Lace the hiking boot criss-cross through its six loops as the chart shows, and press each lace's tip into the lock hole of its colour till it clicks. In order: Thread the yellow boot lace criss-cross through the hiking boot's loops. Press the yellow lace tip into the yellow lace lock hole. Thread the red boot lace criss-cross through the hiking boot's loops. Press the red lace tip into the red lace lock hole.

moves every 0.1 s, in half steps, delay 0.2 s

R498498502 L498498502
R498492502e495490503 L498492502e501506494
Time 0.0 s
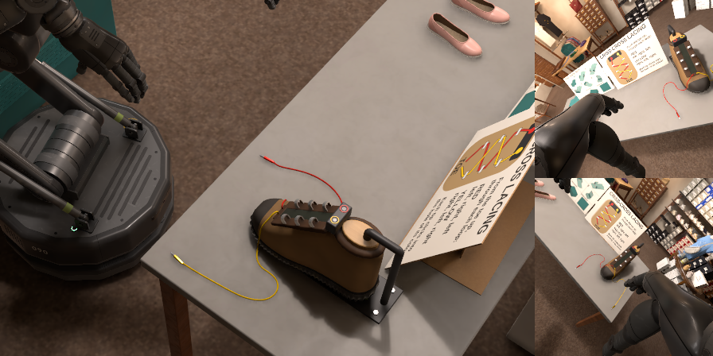C556 R441806504500600500594500467096t515488623i521606624m504606625r487607622l472604602e350780477 L498806558500600500406500533096t515512623i521394624m504394625r487393622l472396602e485784641

R497476505e486466511 L496476503e501508485
R497456505e481440518 L497458505500500498500e498504480
R497444505500500498500e480428520 L497444505e493496477
R499444504e483426518 L499444504e491488477
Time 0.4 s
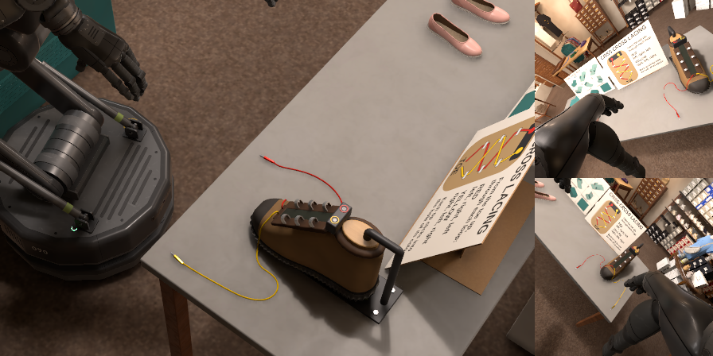C556 R440802504500600500594500467096t515488623i521606624m504606625r487607622l472604602e348774479 L498802558500600500406500533096t515512623i521394624m504394625r487393622l472396602e485785639

R500448502e487428515 L498448502e490484480
R500450502e489430515 L500452502e490482482
R502454502e490434512 L502456500e490484482
R502464502e494440509 L502466502e492492481
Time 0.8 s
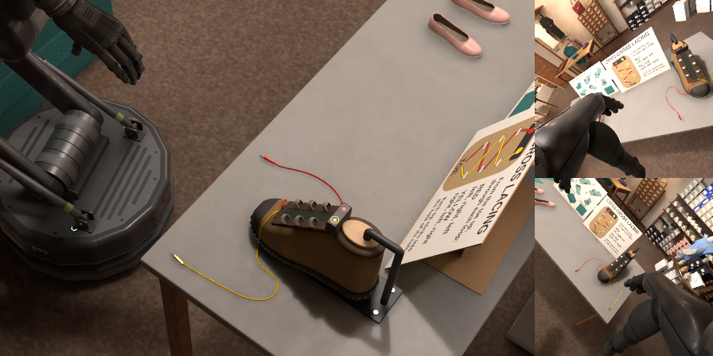C556 R440792504500600500594500467096t515488623i521606624m504606625r487607622l472604602e345759483 L498791558501600500406501533096t515512623i521394624m504394625r487393622l472396602e483782635

R502478502498500502500e495456505 L502480502500500502500e494506481
Re498480502 Le495514485
hold
hold
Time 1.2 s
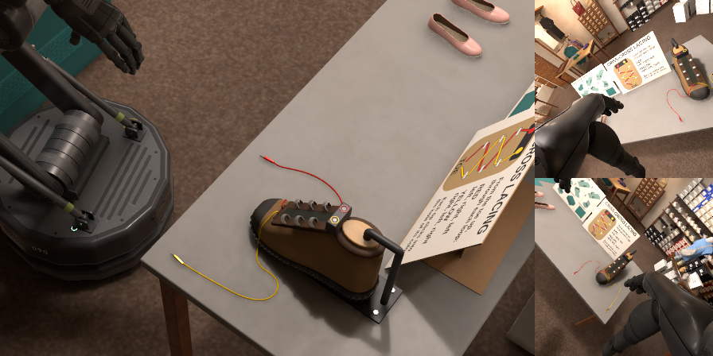C556 R441787504499600500594500467096t515488623i521606624m504606625r487607622l472604602e345749485 L498787558500600500406500533096t515512623i521394624m504394625r487393622l472396602e482782631

hold
hold
L499498504
B506502495
B515504488
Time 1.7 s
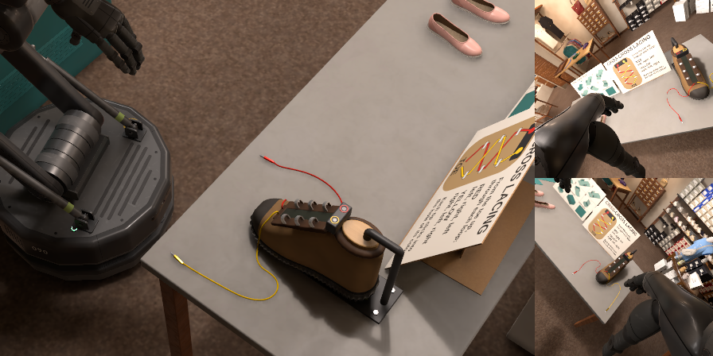C556 R441787504499600500594500467096t515488623i521606624m504606625r487607622l472604602e345749485 L498787558500600500406500533096t515512623i521394624m504394625r487393622l472396602e482783631

B525506479
B534509472
B543511466
B550512461
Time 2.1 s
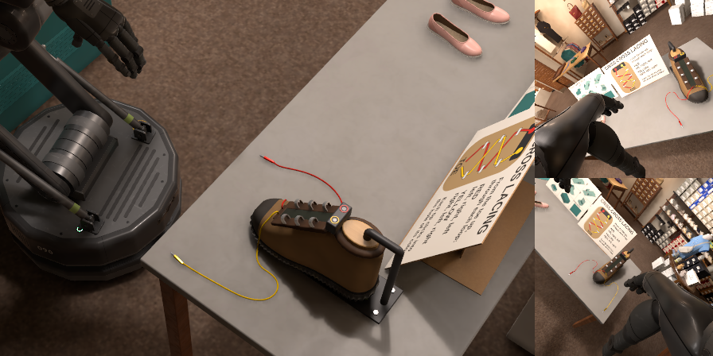C556 R444787500500600500592500461096t515488623i521606624m504606625r487607622l472604602e348749486 L505786550500600500408500539096t515512623i521394624m504394625r487393622l472396602e493783625

B556513455
B559514452
B561514450
B562514449
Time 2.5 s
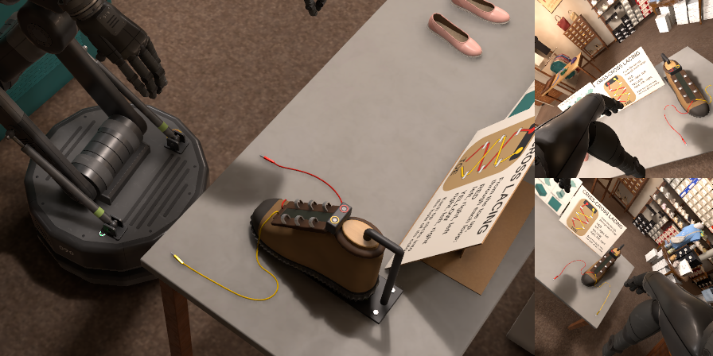C556 R454787490499600500586500450096t515488623i521606624m504606625r487607622l472604602e356749488 L521787532500600500414500550096t515512623i521394624m504394625r487393622l472396602e518783607

B561514450
B559514452
B555513456
B549512461
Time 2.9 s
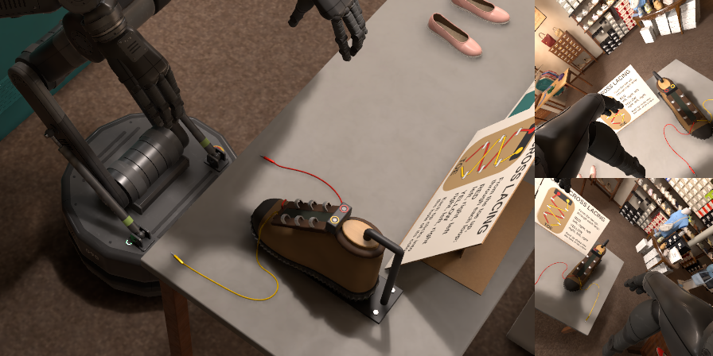C556 R463787476499600500578501437096t515488623i521606624m504606625r487607622l472604602e366750490 L535787507500600500422500563096t515512623i521394624m504394625r487393622l472396602e544782582

B541510466
B533508473
R493496507500500498500 B524506480
B514504488
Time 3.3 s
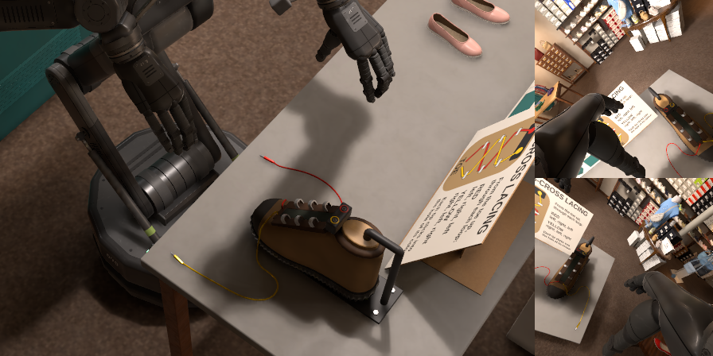C556 R468787466499600500571501430096t515488623i521606624m504606625r487607622l472604602e372750490 L543787490500600501429499571096t515512623i521394624m504394625r487393622l472396602e559782563

hold
hold
hold
hold
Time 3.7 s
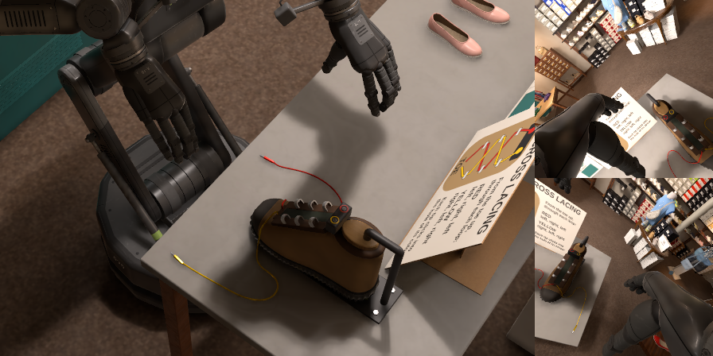C556 R468787464500600500569500428096t515488623i521606624m504606625r487607622l472604602e373750490 L544787486500600500431500572096t515512623i521394624m504394625r487393622l472396602e562782559

hold
hold
hold
hold
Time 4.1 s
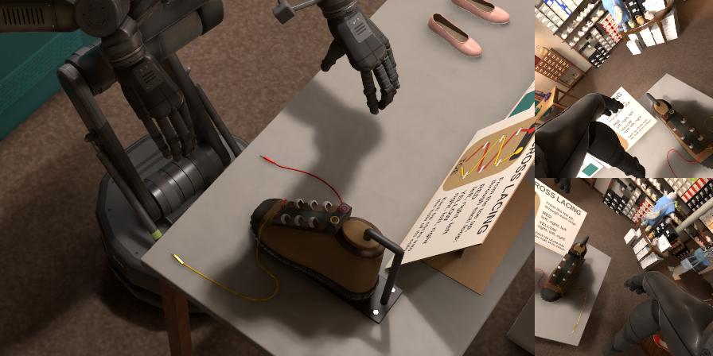C556 R469787464500600500569500428096t515488623i521606624m504606625r487607622l472604602e374750490 L544787486500600500431500572096t515512623i521394624m504394625r487393622l472396602e562783560

hold
hold
Li499500500m500510500r500504501
Li497500500m500534493r500524499l501512505
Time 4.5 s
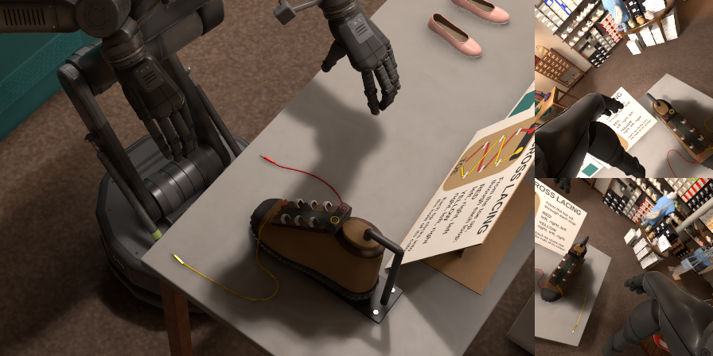C556 R468787464500600500569500428096t515488623i521606624m504606625r487607622l472604602e374750490 L544787486500600500431500572096t515512623i521394624m504394625r487393622l472396602e562783560

Li495500500m501554471r501557481l505543504
Li495500500m502547457r502558455l507562480
Lm502524463r503535451l505548456
Lr501510470l502519459
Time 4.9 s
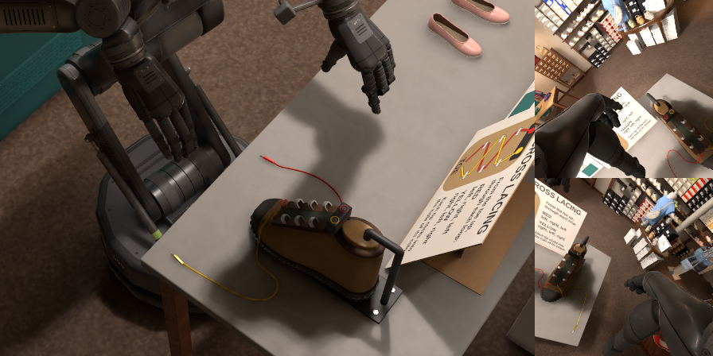C556 R468787464500600500569500428096t515488623i521606624m504606625r487607622l472604602e374750490 L544787486500600500431500572075t515512623i516395624m505450597r489451600l477442604e562783560

Lm500502493r501501490l500501478
Lm500501495l500499493
Lr500499496l501499496
Lm500500498
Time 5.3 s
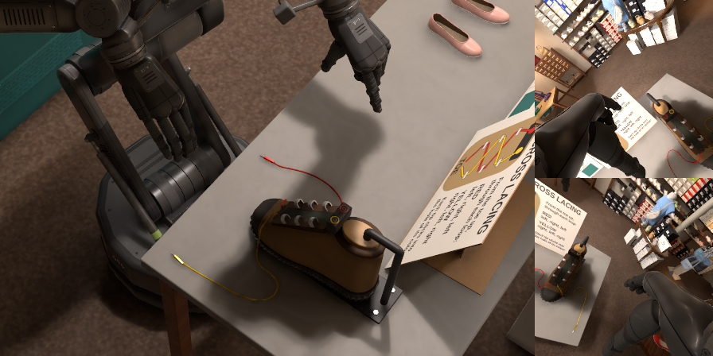C556 R468787464500600500569500428096t515488623i521606624m504606625r487607622l472604602e374750490 L544787486500600500431500572072t515512623i515395624m506457576r490461570l478462562e562783560

Rm500498500 Lr500500498
Ri498500500m500481499r500489501l500498501 Lr500500499
Ri496500500m500456485r500458494l502476507
Ri495500500m502446462r502437467l506446496
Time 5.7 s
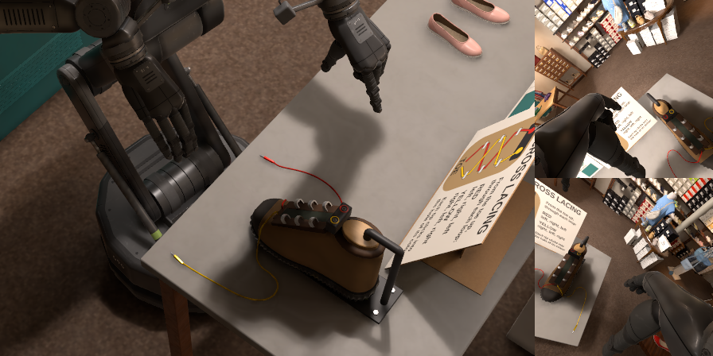C556 R468787464500600500569500428096t515488623i521606624m504600625r487604622l472604603e374750490 L544787486500600500431500572072t515512623i515395624m506457574r490460567l479461559e562783560

Rm502461457r503451448l507440468
Ri498500500m502484471l505464455
Rl501491466
Rm500499494l500501485
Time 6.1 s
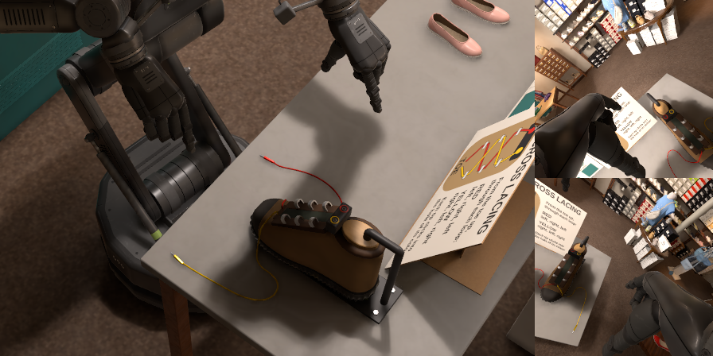C556 R468787464500600500569500428071t515488623i516604624m506544581r490539574l479538576e374750490 L544787486500600500431500572072t515512623i515395624m506457574r490460567l479461559e562783560

Rm500500495r500501495
Rl500500497
hold
hold
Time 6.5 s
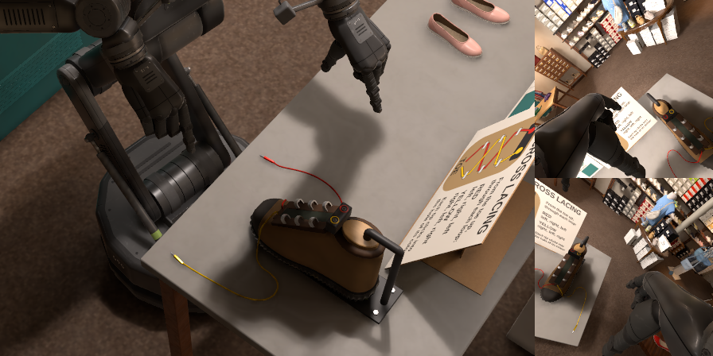C556 R468787464500600500569500428072t515488623i515606624m506544574r490540567l479539560e374750490 L544787486500600500431500572072t515512623i515395624m506457574r490460567l479461559e562783560

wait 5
R503498504502500500500
R504500507505500497500
R507502515511500492500e494508499
R510502520516502489500e490510502
R513502526523502483500e490512502
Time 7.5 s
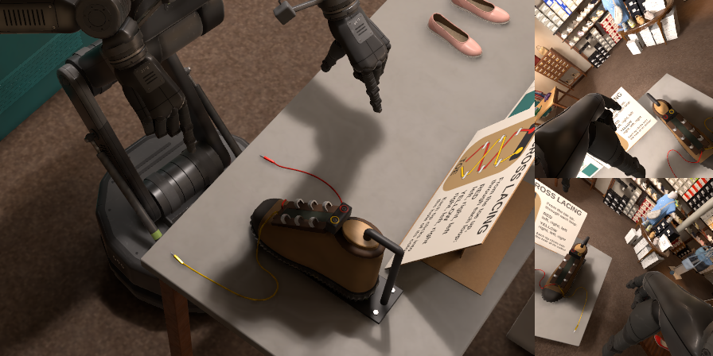C556 R469787465501600503569501428072t515488623i515606624m506544574r490540566l478539559e373750490 L544787486500600500431500572072t515512623i515395624m506457574r490460567l479461559e562782560

R517502531529504480500e488518500
R520498537536504474500e486520501
R525492542541506471500e485524499
R528484545549506468500e483528497
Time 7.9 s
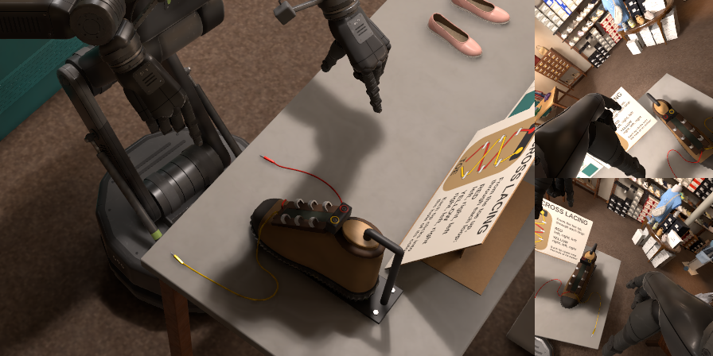C556 R472788471513597519568505427072t515488623i515606624m506544574r490540566l478539559e371753490 L544787486500600500431500572072t515512623i515395624m506457574r490460567l479461559e562783560

R530476545554508464500e483530497
R532466545559510459500e483534497
R533454540565514458500e483538495
R533442532572516455500e485540495
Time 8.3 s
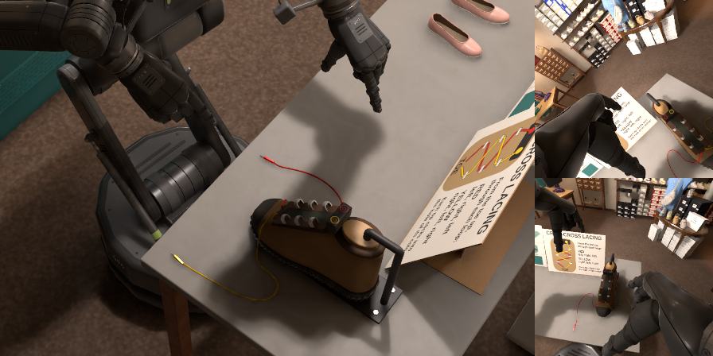C556 R478784480535580548567515427072t515488623i515606624m506544574r490540566l478539559e368758490 L544787486500600500431500572072t515512623i515395624m506457574r490460567l479461559e562782560

R529432521578516453500e487542495
R526422505583518455500e488548490
R520418490587520456500e490548490
R514416471593522456500e492548489
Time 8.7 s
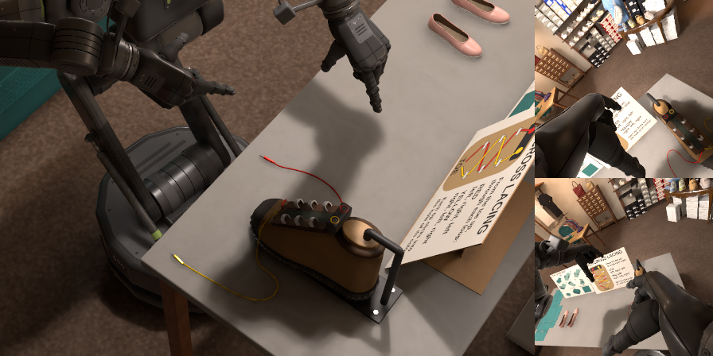C556 R485771487560534572566530431072t515488623i515606624m506544574r490540566l478539559e365766489 L544787486500600500431500572072t515512623i515395624m506457574r490460567l479461559e562783560

R508422451599524457500e496550489
R505434434602524461500e499550486
R503450416607522464500e505548483
R500472402610522469500e507548482
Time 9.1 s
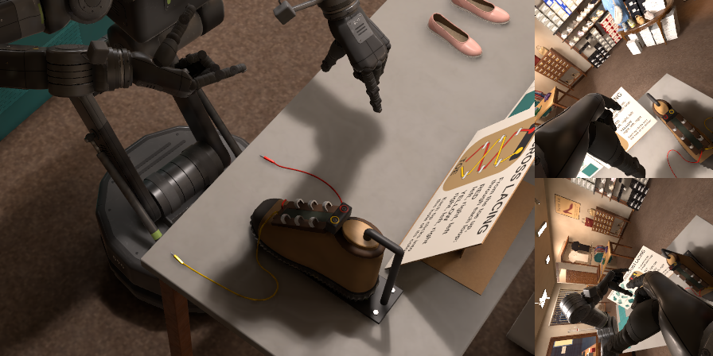C556 R488753479572468562568551448072t515488623i515606624m506544574r490540566l478539559e364775486 L544787486500600500431500572072t515512623i515395624m506457574r490460567l479461559e562783560

R502498391613522475500e509546482
R503524387616522478500e514544479
R509558384620522486500
R512586389621522492500
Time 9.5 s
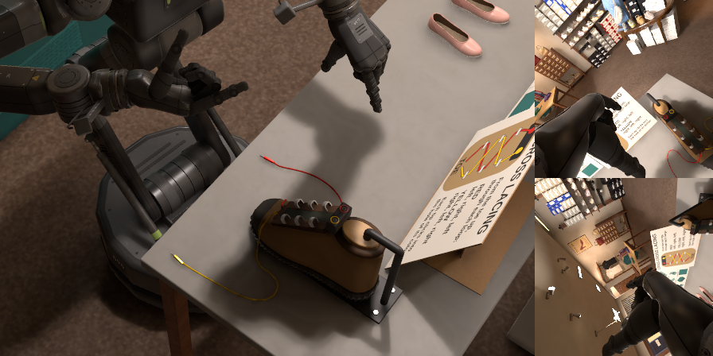C556 R488747457567426508574565482072t515488623i515606624m506544574r490540566l478539559e366784483 L544787486500600500431500572072t515512623i515395624m506457574r490460567l479461559e562783560

R516614397622522498500
R514642407624524505500
R510666427623526514500e529528474
R502682449622526520500
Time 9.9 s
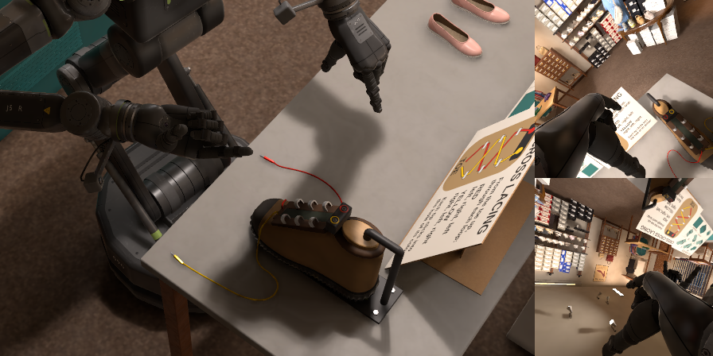C556 R490767432559445441578558523072t515488623i515606624m506544574r490540566l478539559e371792478 L544787486500600500431500572072t515512623i515395624m506457574r490460567l479461559e562783560

R493682477617526525500 L501498504
R487678505612524530500
R479658529603522534500
R475636546595518536500
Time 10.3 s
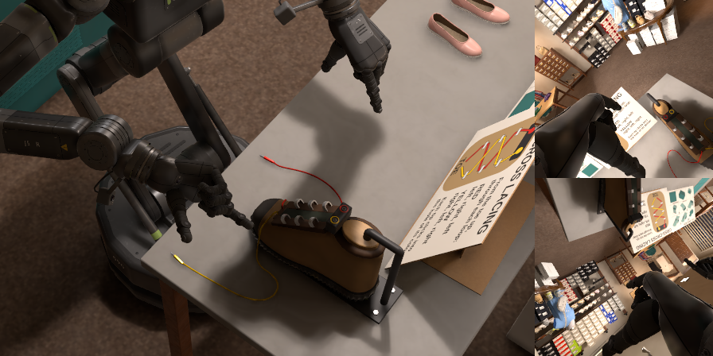C556 R489806421548517414577538551072t515488623i515606624m506544574r490540566l478539559e377797474 L544787486500600500431500572072t515512623i515395624m506457574r490460567l479461559e562783560

R471616559589516535500
R471594569581512535500
R470574573574508534500
R470556575568504531500e524512489
